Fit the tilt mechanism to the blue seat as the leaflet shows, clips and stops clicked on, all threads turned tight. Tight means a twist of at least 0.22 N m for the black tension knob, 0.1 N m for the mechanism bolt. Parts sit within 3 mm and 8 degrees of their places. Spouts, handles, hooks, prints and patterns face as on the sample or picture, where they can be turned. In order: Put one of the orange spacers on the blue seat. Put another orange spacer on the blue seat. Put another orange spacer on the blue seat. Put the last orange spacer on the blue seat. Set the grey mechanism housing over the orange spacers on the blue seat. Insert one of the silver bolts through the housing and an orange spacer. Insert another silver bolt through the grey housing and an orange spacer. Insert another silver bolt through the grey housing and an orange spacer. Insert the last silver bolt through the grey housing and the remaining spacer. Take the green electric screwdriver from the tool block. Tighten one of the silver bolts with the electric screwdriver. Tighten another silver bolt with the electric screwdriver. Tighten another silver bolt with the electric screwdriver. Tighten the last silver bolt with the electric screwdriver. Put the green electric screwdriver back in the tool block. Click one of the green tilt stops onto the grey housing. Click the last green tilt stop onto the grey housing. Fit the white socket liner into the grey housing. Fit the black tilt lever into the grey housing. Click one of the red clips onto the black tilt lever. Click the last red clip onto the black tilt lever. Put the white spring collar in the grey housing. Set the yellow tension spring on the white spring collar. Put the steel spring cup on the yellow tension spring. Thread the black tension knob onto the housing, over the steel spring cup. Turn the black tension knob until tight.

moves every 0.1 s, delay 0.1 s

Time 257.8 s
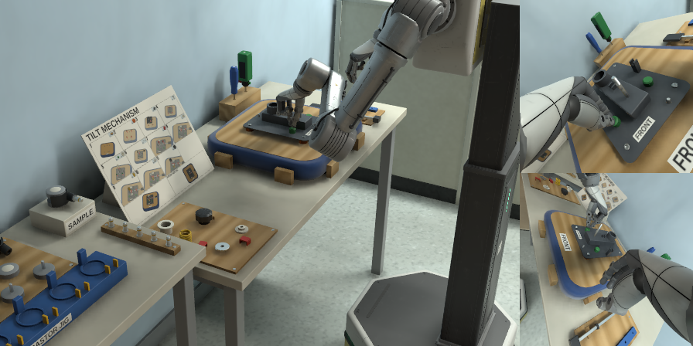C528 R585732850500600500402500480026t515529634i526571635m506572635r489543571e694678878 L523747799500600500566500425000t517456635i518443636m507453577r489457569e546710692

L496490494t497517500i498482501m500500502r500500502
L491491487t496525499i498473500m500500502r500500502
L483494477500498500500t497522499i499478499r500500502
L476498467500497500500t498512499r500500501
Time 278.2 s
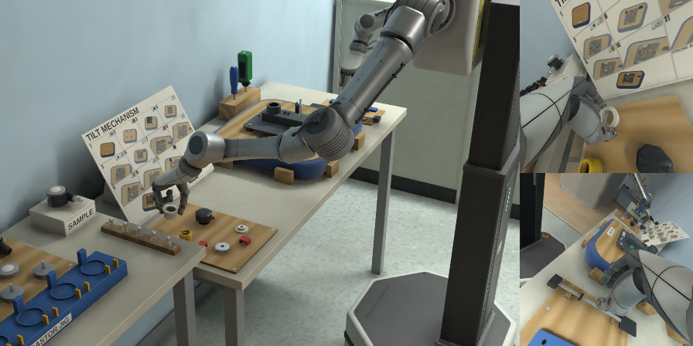C528 R581753874500600499452499412028t515529634i526572635m506573635r489543571e667662895 L436762689500600500600500493021t514476634i517426635m507451568r489453560e539688651

L526488547500509499500t500486497
L527488548500511498500t500486497
L526487548500512498500t500486497e495499505
L526487548500512498500t500486497e492498507
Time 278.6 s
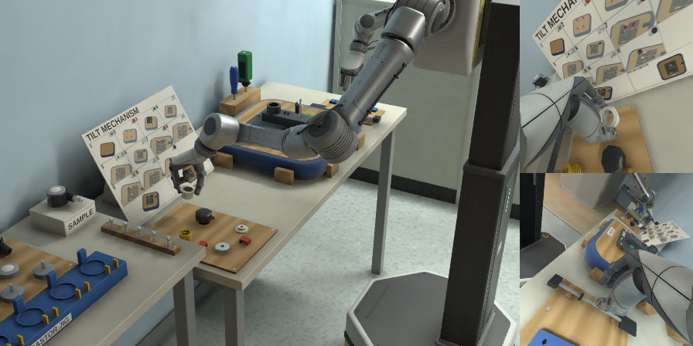C528 R581753874500600499452499412028t515529634i526572635m506573635r489543571e667662895 L447757709502600499598498479021t514476634i517426635m507451568r489453560e541690651

L527488548499512498500t500486497
L527488549499512497500t500486497
L526487548500512497500t500486497
L526487547500512498500t500486497
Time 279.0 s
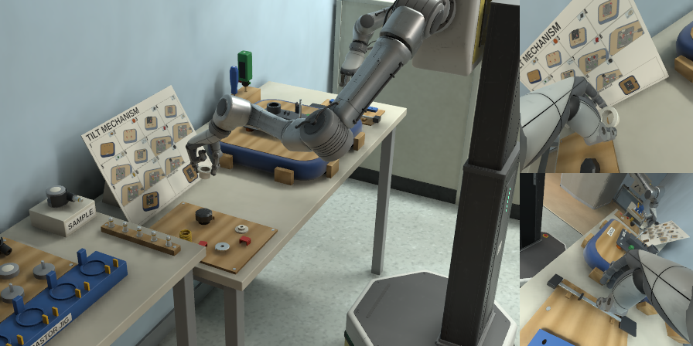C528 R581753874500600499452499412028t515529634i526572635m506573635r489543571e667662895 L458752730504600497593495462021t514476634i517426635m507451568r489453560e538690655

L526488548500512498500t500486497
L527488548500512498500t500486497
L526487547500512498500t500486497e486500523
L526487547500512498500t500486497
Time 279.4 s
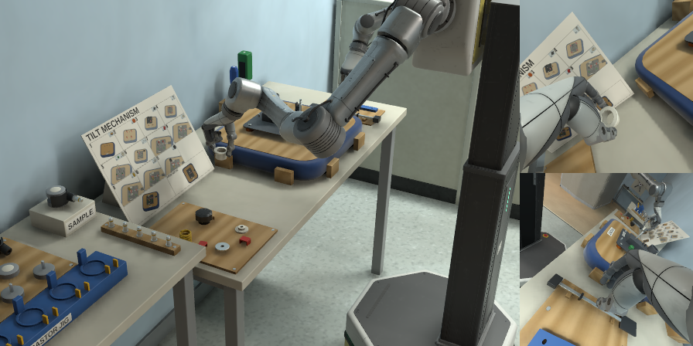C528 R581753874500600499452499412028t515529634i526572635m506573635r489543571e667662895 L469747751506600495584493447021t514476634i517426635m507451568r489453560e535692662

L526487547499512498500t500486497
L527488548499512498500t500486497
L527487548500512497500t500486497
L526487547500512497500t500486497
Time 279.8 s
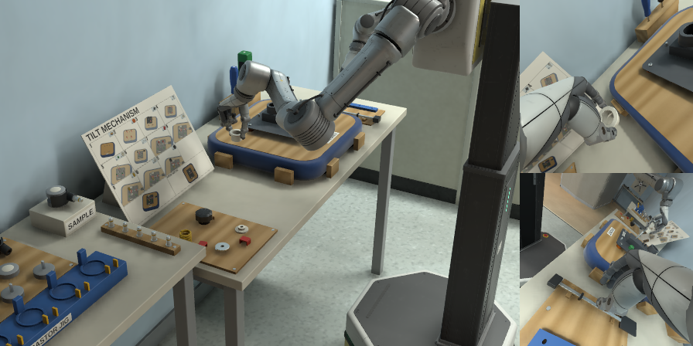C528 R581753874500600499452499412028t515529634i526572635m506573635r489543571e667662895 L480742771507599492573490433021t514476634i517426635m507451568r489453560e529692674

L526488547500512498500t500486497
L527488547500512498500t500486497
L527487547500511498500t500486497
L527487547500511498500t500486497e489493542
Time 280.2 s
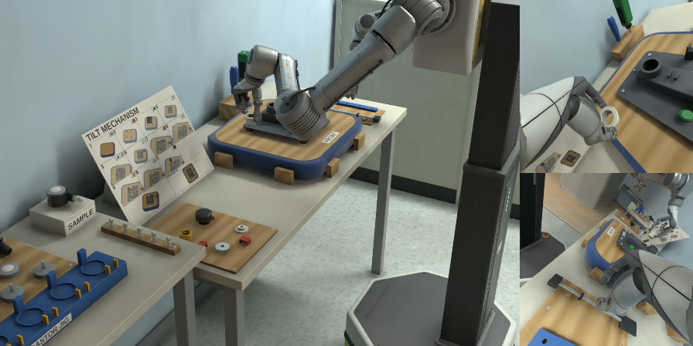C528 R581753874500600499452499412028t515529634i526572635m506573635r489543571e667662895 L491737792509599490560487421021t514476634i517426635m507451568r489453560e525692689

L526487547500511499500t500486497
L526488546500510499500t500486497
L525489544500507499500t500486497
L522492538500505499500t500486497
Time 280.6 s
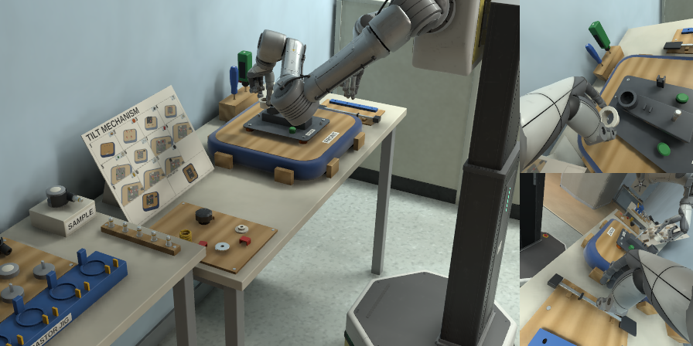C528 R581753874500600499452499412028t515529634i526572635m506573635r489543571e668662895 L502732813509599488547485413021t514476634i517426635m507451568r489453560e521690707

L517498529t500486497
L511503517t500486497
L505507507t500486497
L502509501t500486497
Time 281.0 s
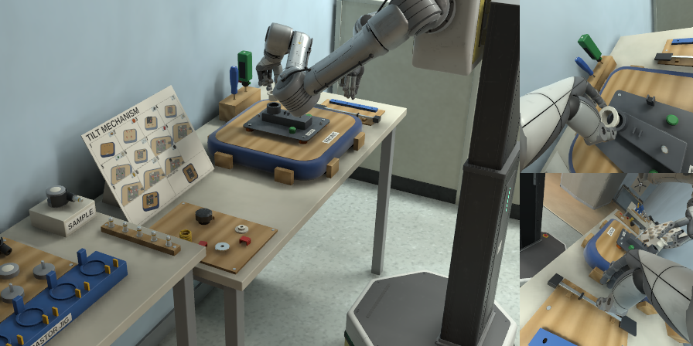C528 R581753874500600499452499412028t515529634i526572635m506573635r489543571e668662895 L508732824509599487544484412021t514476634i517426635m507451568r489453560e523689720

L501508498t500486497
L500504498t500486497
Lt500486497
Lt500486497
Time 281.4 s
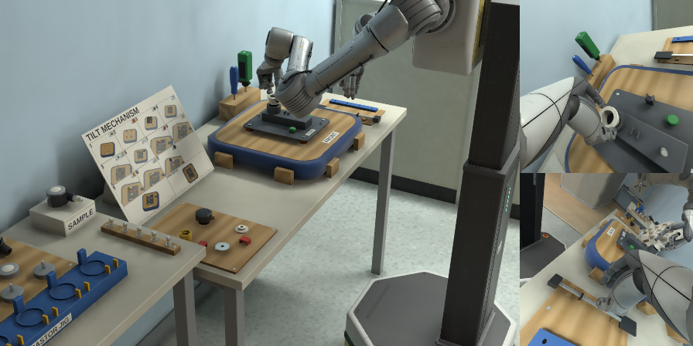C528 R581753874500600499452499412028t515529634i526572635m506573635r489543571e668662895 L508735824510599488544485412021t514476634i517426635m507451568r489453560e524691720

Lt500486497
Lt499486497
Lt499486497
L500498497t499486497
Lt499486497
Lt499486497
Lt499486497
